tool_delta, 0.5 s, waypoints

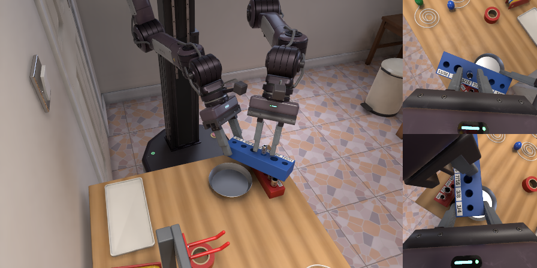R 86 573 572, 36 81 -46, -58 -18 -79, 54. L 156 536 526, -16 86 -49, -94 1 33, 30. Camera 671, 0 68 73, 100 0 0

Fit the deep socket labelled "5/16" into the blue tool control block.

R500501499500501500490 L515501460
